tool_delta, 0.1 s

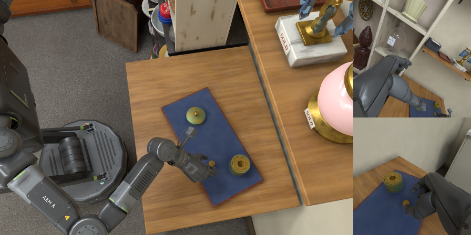R 122 959 213, 47 82 34, 59 0 -80, 19, tips 14 23 124, 15 71 125, 6 44 74, -10 40 66, -21 39 59. L -264 493 677, 69 36 -63, -69 6 -72, 96, tips 15 12 123, 21 -106 124, 4 -106 125, -13 -107 122, -28 -104 102. Camera 1041, 1 93 37, 100 -1 0

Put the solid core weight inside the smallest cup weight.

R499501511500500500501t500500500i500500500m500501500r500500500l500500500 L500500500
